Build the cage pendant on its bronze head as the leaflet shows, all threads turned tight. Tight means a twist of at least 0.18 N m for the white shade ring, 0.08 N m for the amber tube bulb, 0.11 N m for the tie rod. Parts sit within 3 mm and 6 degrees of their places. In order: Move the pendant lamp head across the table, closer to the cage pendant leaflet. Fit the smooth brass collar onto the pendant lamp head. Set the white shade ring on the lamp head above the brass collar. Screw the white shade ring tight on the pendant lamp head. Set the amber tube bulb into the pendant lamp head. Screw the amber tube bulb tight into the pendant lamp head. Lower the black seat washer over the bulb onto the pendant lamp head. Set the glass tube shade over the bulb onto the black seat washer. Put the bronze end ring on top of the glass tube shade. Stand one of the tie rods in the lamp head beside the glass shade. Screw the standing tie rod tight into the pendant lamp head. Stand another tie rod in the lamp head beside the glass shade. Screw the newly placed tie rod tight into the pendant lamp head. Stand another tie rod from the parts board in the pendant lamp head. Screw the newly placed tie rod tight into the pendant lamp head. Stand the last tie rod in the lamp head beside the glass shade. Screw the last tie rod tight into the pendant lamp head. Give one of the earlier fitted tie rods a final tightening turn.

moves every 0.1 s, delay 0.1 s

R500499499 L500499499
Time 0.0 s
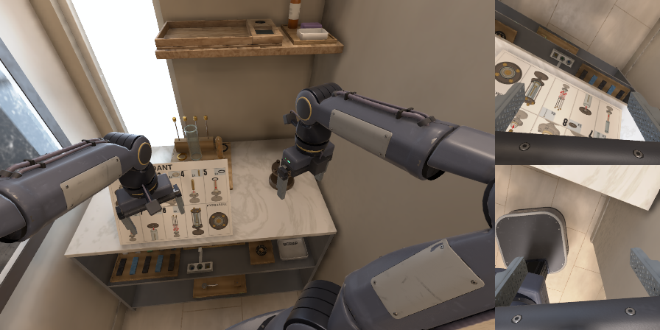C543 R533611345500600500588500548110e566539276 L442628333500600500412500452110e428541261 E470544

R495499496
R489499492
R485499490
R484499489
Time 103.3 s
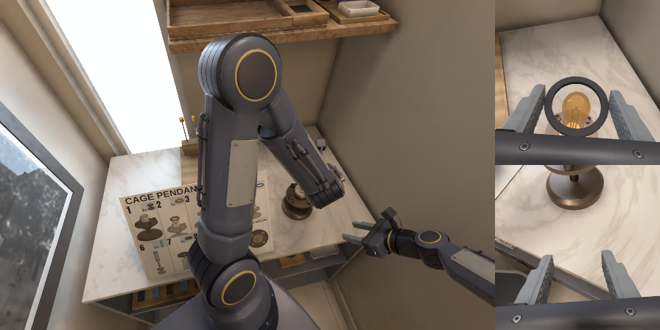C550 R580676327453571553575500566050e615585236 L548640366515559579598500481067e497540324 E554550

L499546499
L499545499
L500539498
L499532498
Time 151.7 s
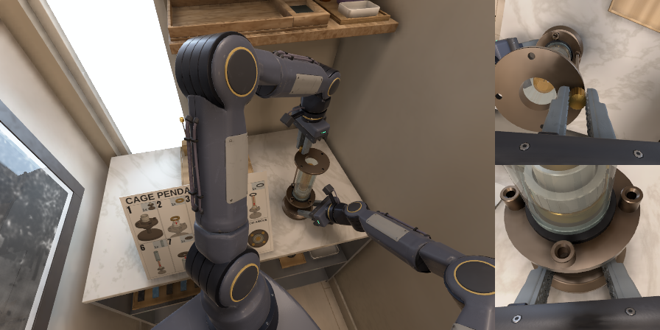C550 R553694359453570554575500566051e595605267 L542630373500600500465500594017e489540325 E554550

L501499499500555500497
L501499499500556500500
L501499499500555500497
L501499499500556500500
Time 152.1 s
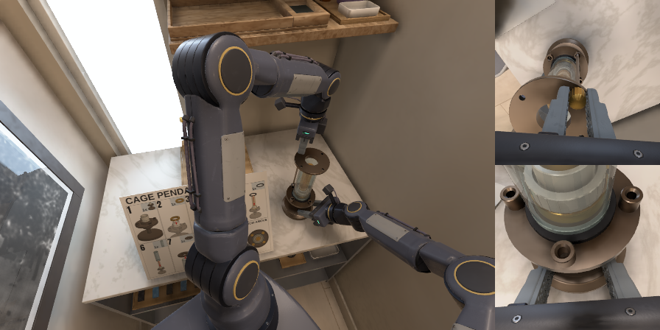C550 R553694359453570554575500566051e595605267 L542630373500600500545500589017e487540327 E554550

L501499498500556500500
L501499498500554499497
L501499498500555500497
L501499498500555500500
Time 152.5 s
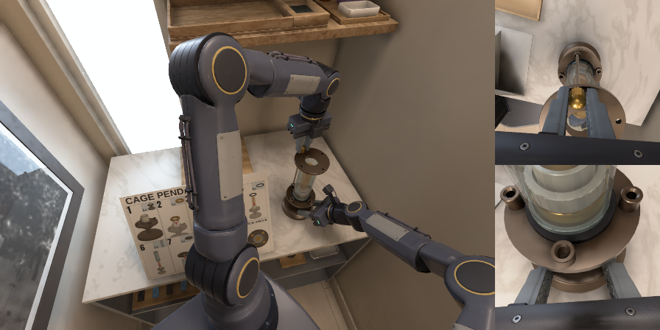C550 R553694359453570554575500566051e595605267 L542630373500600500597500526017e485541328 E554550

L500499498500555500500
L500499498500556500500
L500499498500551500500
L500499498500533500497
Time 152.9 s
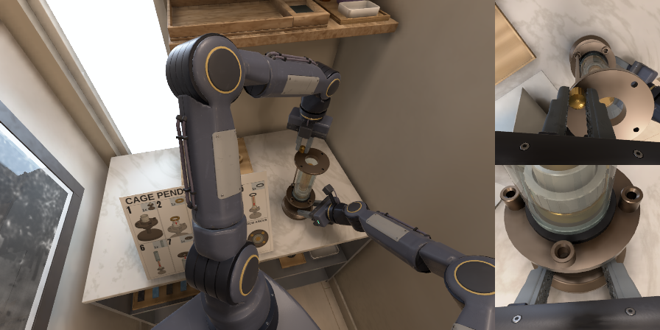C550 R553694359453570554575500566051e595604267 L542630373500600500584500446017e483542330 E554550

L500499498500511500497
hold
hold
L500499498500500500510
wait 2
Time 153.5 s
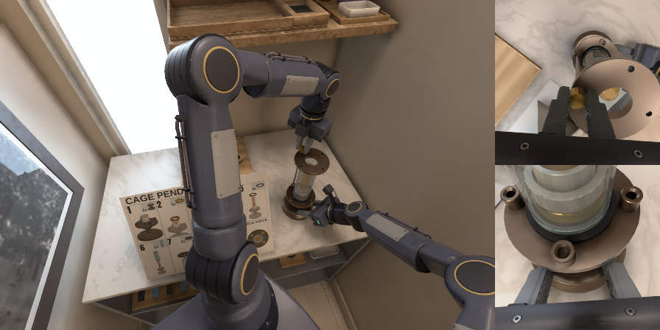C550 R553694359453570554575500566051e595605267 L542630373500600500572500431017e483543330 E554550

hold
hold
hold
hold
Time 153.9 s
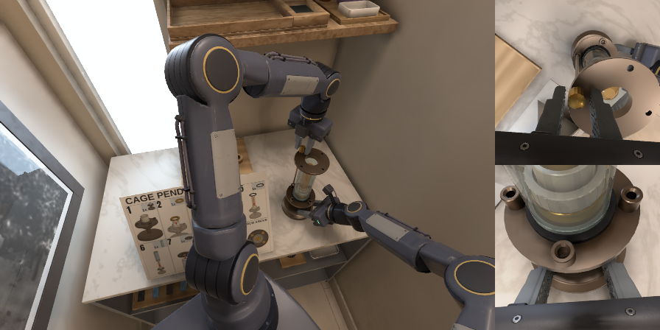C550 R553694359453570554575500566051e595605267 L542630373500600500572500431027e483543330 E554550

hold
L500500500500487500500
L500499499500465500500
L500499499500450500500
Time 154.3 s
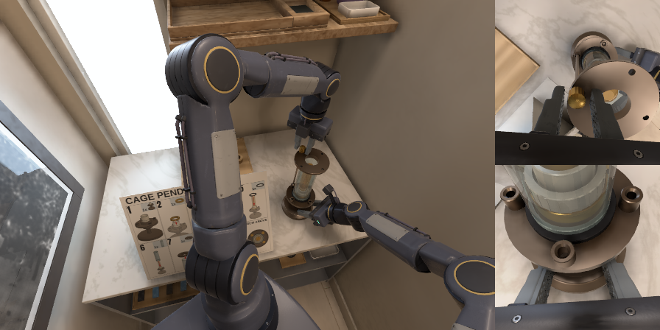C550 R553694359453570554575500566051e595605267 L542630373500600500587500450027e483542330 E554550

L499499499500445500500
L499499499500444500500
L500499499500445500500
L500500499500444500500
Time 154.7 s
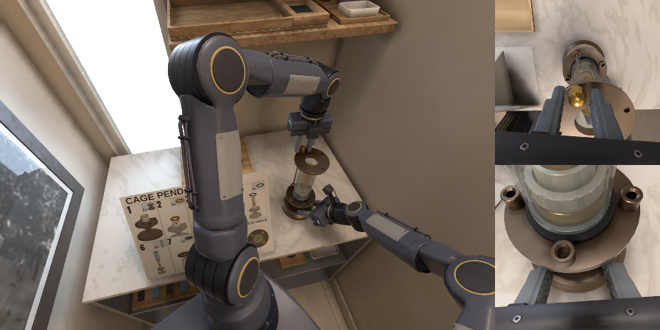C550 R553694359453570554575500566051e595605267 L542629373500600500595500531027e485541328 E554550

L500500499500445500500
L500499499500444500500
L500499500501446500500
L500499499500445500500
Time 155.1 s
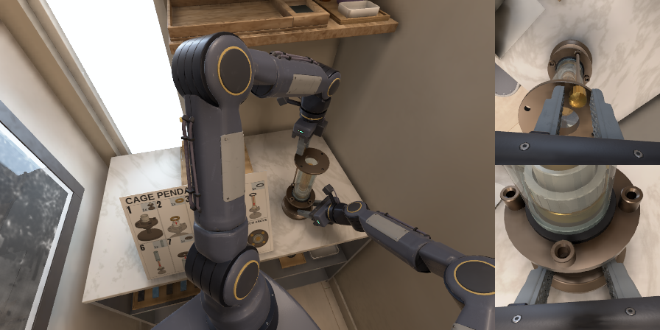C550 R553694359453570554575500566051e595605267 L542630373500600500550500587027e487541327 E554550

L499499499500445499500
L499499499500445500500
L500499499500445500500
L500500499500445500500e502500500
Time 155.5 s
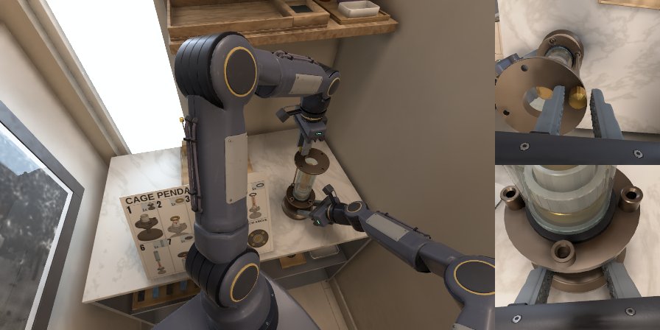C550 R553694359453570554575500566051e595605267 L542629373500600500469500595027e488540325 E554550

L500500499500446500500
L499499499500444500500
L500499499500445499500
L500499499500445499500
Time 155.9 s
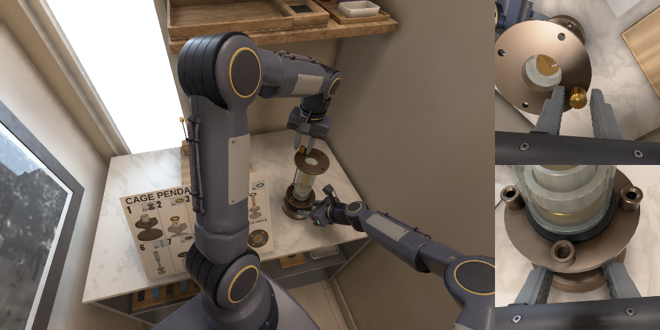C550 R553694359453570554575500566051e595605267 L542629373500600500409500541027e489539324 E554550

L500499499500445500500
L500500499500444500500
L500500499500444500500
L500499499500445500500
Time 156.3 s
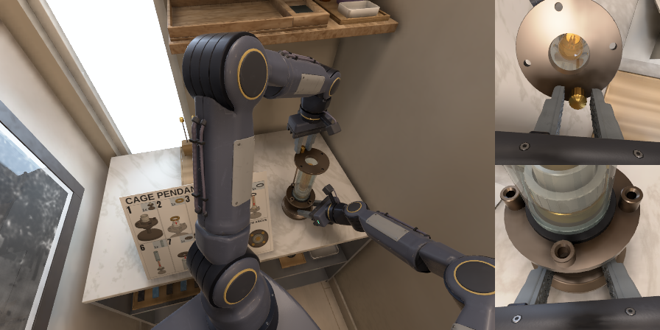C550 R553694359453570554575500566051e595605267 L542630373500600500413500451027e492538322 E554550

L500499499500444499500
L499500500500457500497
L499500499500480500497
L500499499500495500497
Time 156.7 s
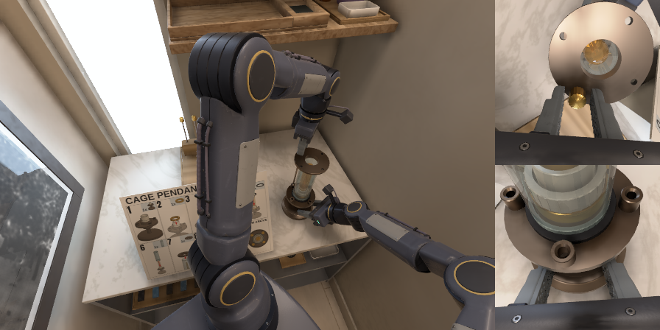C550 R553694359453570554575500566051e595605267 L542630373500600500456500410027e494538321 E554550

L500499499500500500497
L500500499500501500497
L500500499500500500497
L499499499500500500500
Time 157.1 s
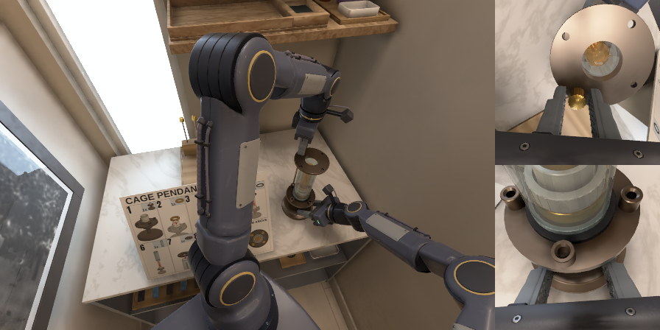C550 R553694359453570554575500566051e595605267 L542630373500600500456500410021e494538321 E554550

L499499499500500500497
hold
L500499499500500500497
hold
L500499499500500500497
L500499499500513500497
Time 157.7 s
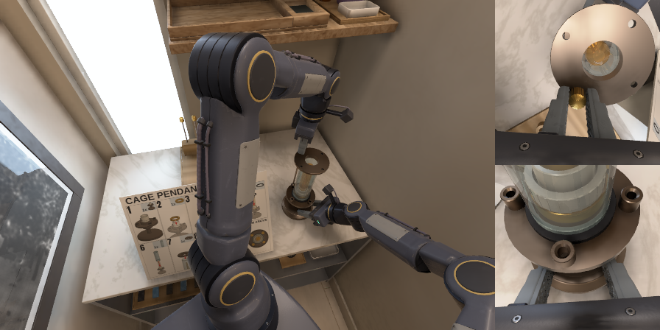C550 R553694359453570554575500566051e595605267 L542630373500600500456500410017e494538321 E554550

L500499499500535500497
L500499499500550500497
L500499499500555500497
L500499499501555500497
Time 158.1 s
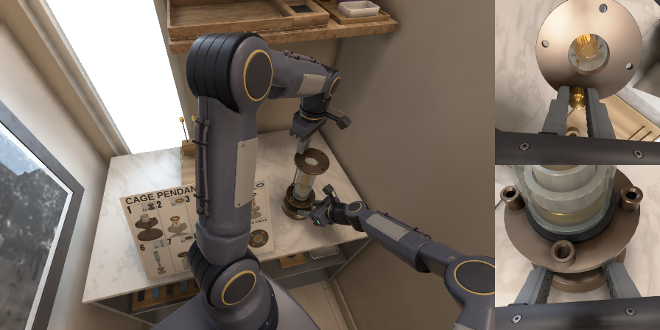C550 R553694359453570554575500566051e595605267 L542630373500600500415500447017e492538322 E554550

L500499499500554500497
L500500499500555500500
L500500499500556500500
L500500499500556500497
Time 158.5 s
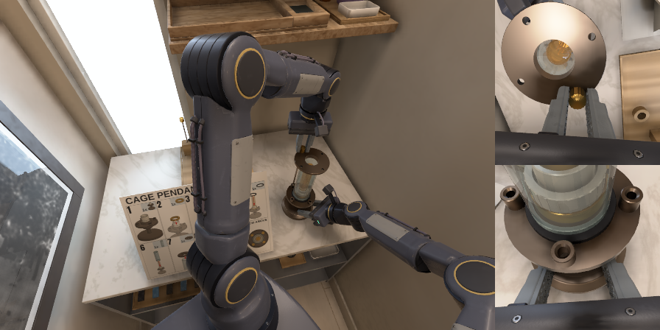C550 R553694359453570554575500566051e595605267 L542630373500600500401500516017e491539323 E554550

L501499499500554500497
L501499499500556500497
L501500499500556500497
L501500499500555500497
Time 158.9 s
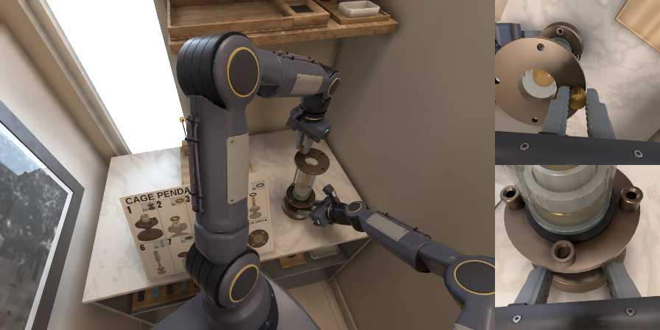C550 R553694359453570554575500566051e595605267 L542630373500600500446500584017e489539325 E554550

L501500499500556500497
L501500499500555499500
L501499499500555499497
L501499499501554500500
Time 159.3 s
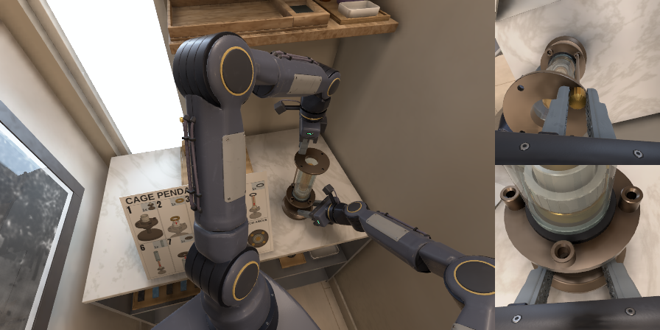C550 R553694359453570554575500566051e595605267 L542630373500600500527500596017e487540327 E554550

L501499498501555500500
L501500498500555500500
L501500498500556500497
L501500498500555500500
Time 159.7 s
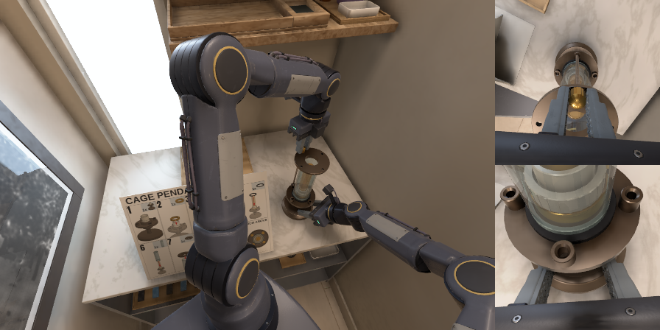C550 R553694359453570554575500566051e595605267 L542630373500600500589500545017e485541328 E554550

L500500498500555500497
L500499498500554500497
L500499498500556500497
L500499498500542500497
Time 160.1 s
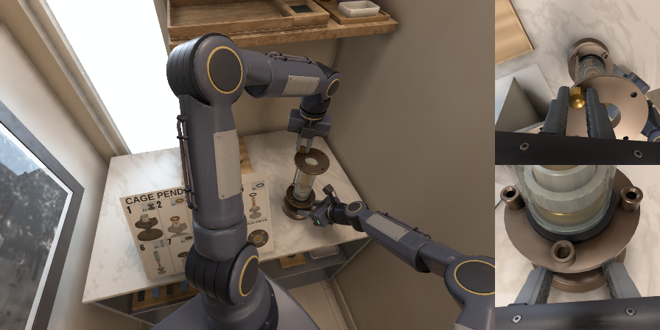C550 R553694359453570554575500566051e595605267 L542630373500600501589500455017e483542330 E554550

L500499498500521500497
L500499498500505500497
L500499498500500500497
L500499498499500500497
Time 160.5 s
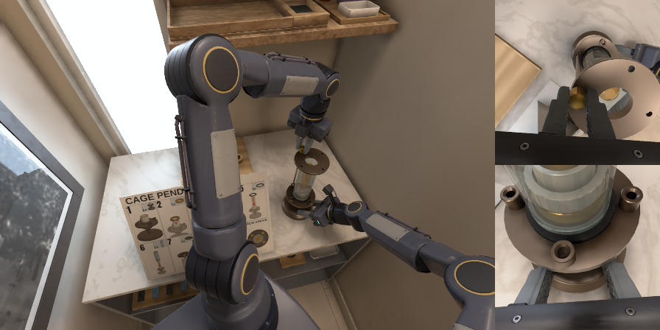C550 R553694359453570554575500566051e595605267 L542630373500600501572500431017e483543330 E554550

L500499498499500500497
L500499498500499500500
hold
L500499498500499500497
L500499498500499500509
hold
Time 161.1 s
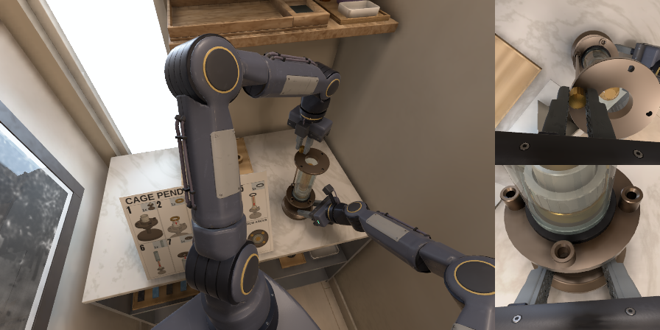C550 R553694359453570554575500566051e595605267 L542630373500600500572500431017e483543330 E554550

hold
hold
hold
hold
L500500500500487500500
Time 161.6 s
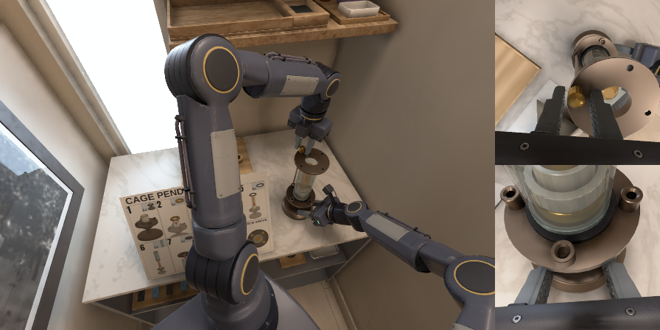C550 R553694359453570554575500566051e595605267 L542630373500600500573500431026e483543330 E554550

L500500499500465500500
L500499499500450500500
L499499499500446500500
L499499499500446500500
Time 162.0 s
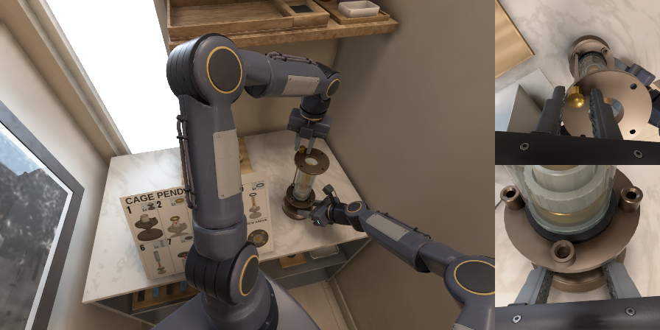C550 R553694359453570554575500566051e595605267 L542630373500600500595500470026e484542329 E554550

L500499499500445500500
L500499499500446500500
L500500499500444500500
L500500499500444500500
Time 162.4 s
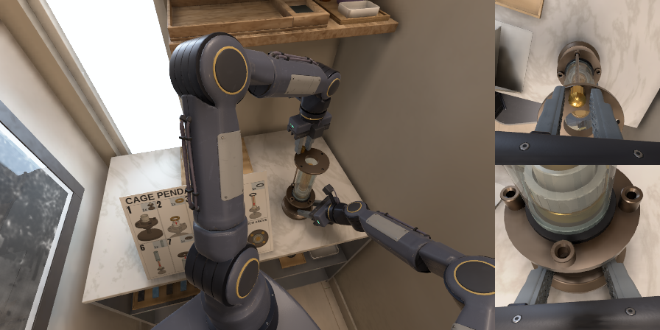C550 R553694359453570554575500566051e595605267 L542630373500600500587500550026e486541328 E554550

L500499499500446500500
L500499499500445500500
L499499500500445500500
L499499500500445500500
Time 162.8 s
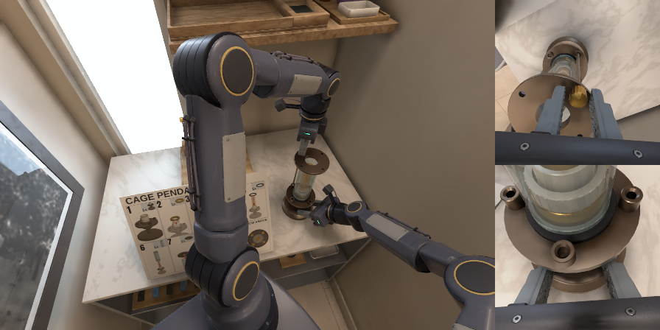C550 R553694359453570554575500566051e595605267 L542630373500600500521500598026e487540326 E554550

L500499499500445500500e502499499
L500499499500445500500
L499500499500444500500
L500500499500445500500
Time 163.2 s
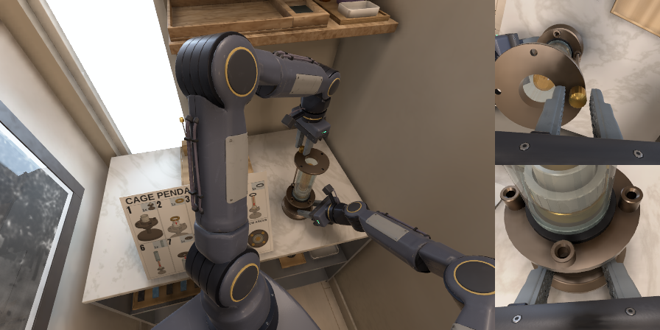C550 R553694359453570554575500566051e595605267 L542630373500600500442500581026e489540325 E554550

L500500499500445500500
L500499499500445500500
L500499499500444500500
L500499499500445500500
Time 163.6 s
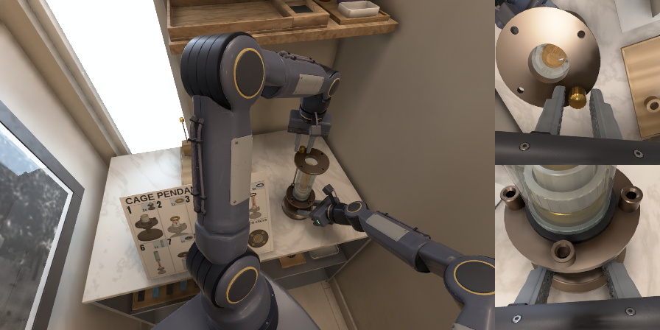C550 R553694359453570554575500566051e595605267 L542630373500600500400500501026e491539323 E554550

L500500499500444500500
L500500499500445499500
L500499499501445500500
L499499499500457500497
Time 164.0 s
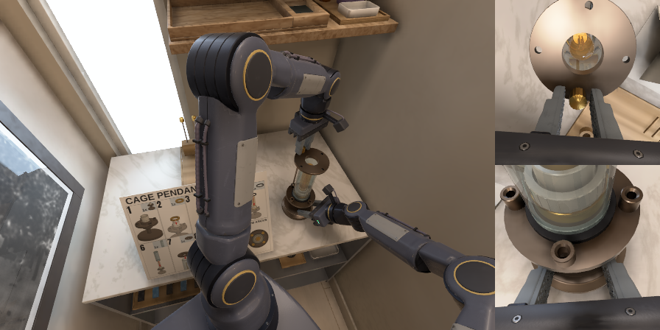C550 R553694359453570554575500566051e595605267 L542630373500600500425500434026e493538322 E554550

L500499499500480500500
L499499499500494500497
L500499499500500500497
L500500499500501500497
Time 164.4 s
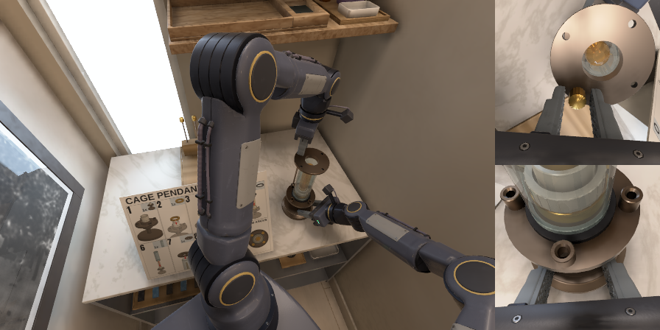C550 R553694359453570554575500566051e595605267 L542630373500600500456500410026e494538321 E554550

hold
L499499499500500500497
L499499499500500500497
hold
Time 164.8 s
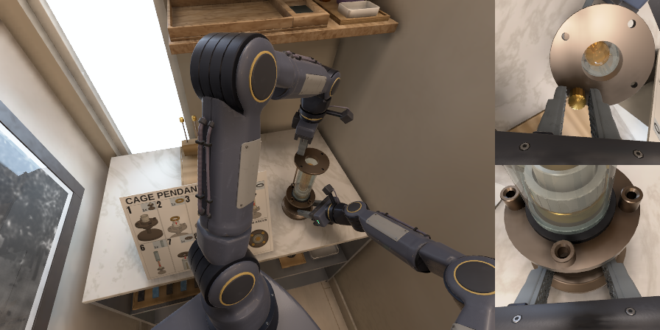C550 R553694359453570554575500566051e595605267 L542630373500600500456500410020e494538321 E554550

L500500499500500500497
hold
L500499499500500500497
hold
L500499499500500500497
L500499499500512500497
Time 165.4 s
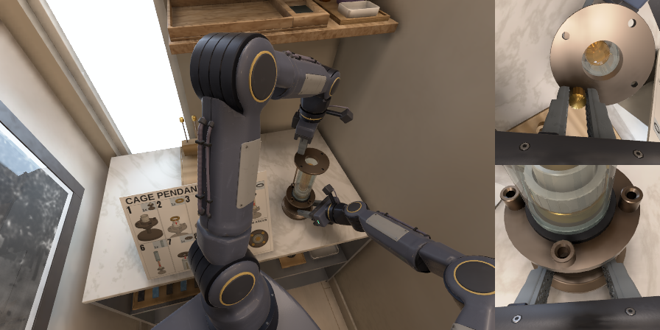C550 R553694359453570554575500566050e595605267 L542630373500600500456500410017e494538321 E554550

L500499499500534500497
L500499499500550500497
L500499499500556500497
L500499499500554500497
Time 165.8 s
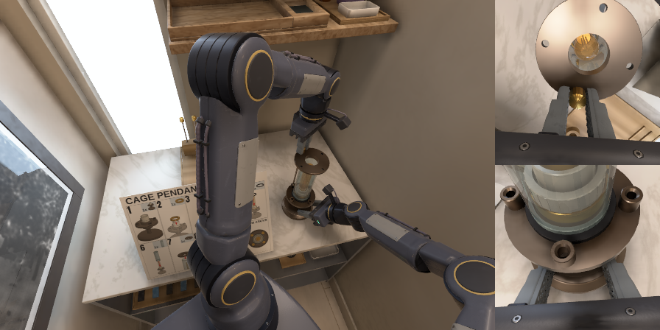C550 R553694359453570554575500566050e595605267 L542630373500600500421500439017e493538322 E554550

L500499499500554500497
L500500499500555500497
L500500499500556500497
L500499499500555500497
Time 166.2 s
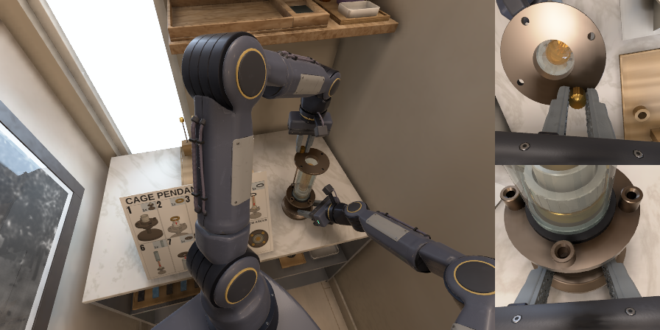C550 R553694359453570554575500566050e595605267 L542630373500600500401500517017e491539323 E554550

L500499499500554500497
L501499499500556500500
L501499499500555500497
L501500499500554500497
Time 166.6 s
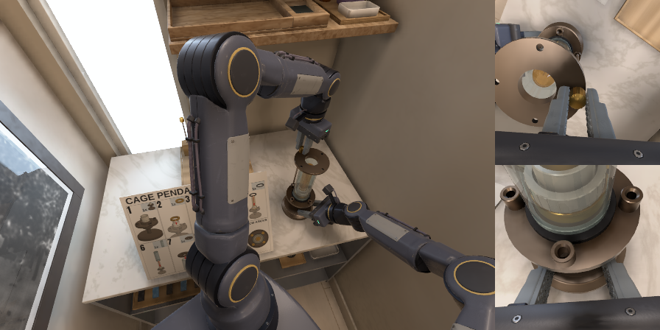C550 R553694359453570554575500566050e595605267 L542630373500600500447500585017e489539325 E554550

L501500499500556499497
L501500499500555499500
L501499499500555500500
L501499499501556500500
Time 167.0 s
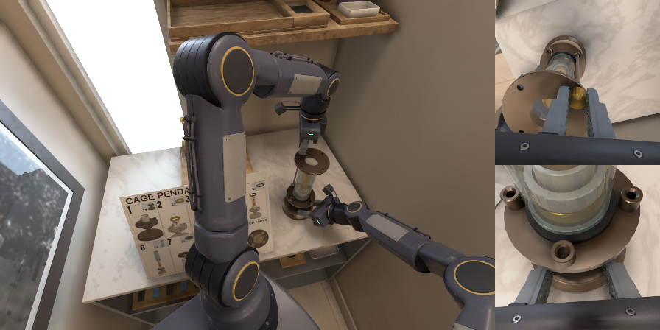C550 R553694359453570554575500566050e595605267 L542630373500600500525500597017e487540326 E554550

L501499498500555500500
L500500498500555500500
L500500498500556500500
L501500498500556500500
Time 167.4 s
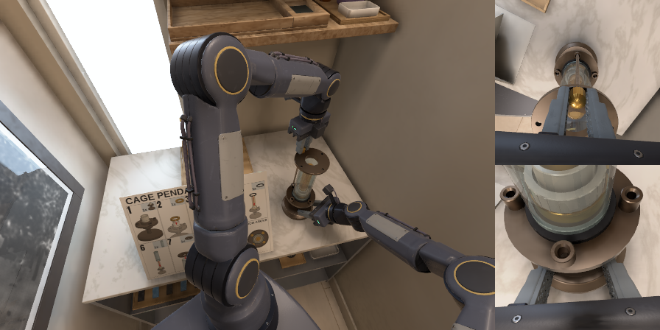C550 R553694359453570554575500566050e595605267 L542630373500600500589500546017e485541328 E554550

L500499498500555500497
L500499498500555500497
L500499498500555500497
L500499498500543500497e495505506
